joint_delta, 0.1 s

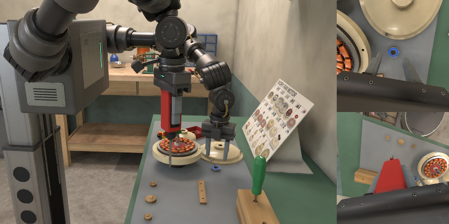R joints 131 39 -116 130 -71 24 145, 416 -262 294, 0 0 -100, -54 84 0, 42. L joints 95 -13 -122 61 -63 19 60, 564 -28 76, -1 1 -100, 95 -30 -1, 51. Torso joints 751. Base. Camera 463 -956 539, -7 95 -32, 100 8 2

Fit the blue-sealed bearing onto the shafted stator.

R502500501501500501501488 L486499495495511484497500
